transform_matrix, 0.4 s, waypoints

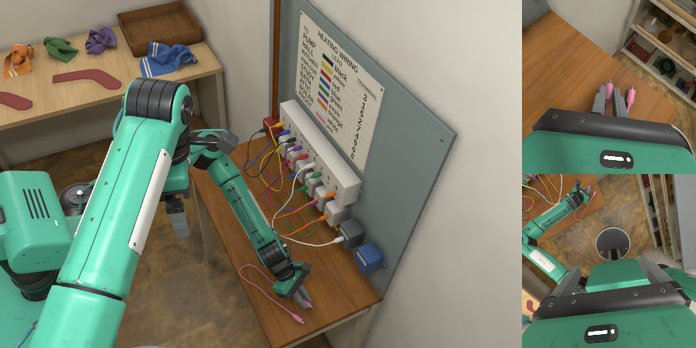R 350 5 1533, 0 0 -100, 0 -100 0, 110. L 642 112 835, 44 -43 -79, -70 -71 0, 13. Base. Camera 417 -467 2110, 10 66 -74, 99 -16 -1
right matrix: 1.000 0.000 -0.004 0.350 0.000 -1.000 -0.001 0.005 -0.004 0.001 -1.000 1.533; gripper: 0.110
left matrix: 0.559 -0.704 0.439 0.642 -0.555 -0.711 -0.432 0.112 0.616 -0.002 -0.788 0.835; gripper: 0.013
base: 0.000 0.000 0.000

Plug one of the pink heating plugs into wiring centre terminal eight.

right matrix: 1.000 0.000 -0.002 0.348 0.000 -1.000 -0.001 0.005 -0.002 0.001 -1.000 1.533
left matrix: 0.751 -0.300 0.588 0.650 -0.234 -0.954 -0.187 0.116 0.617 0.003 -0.787 0.919; gripper: 0.000
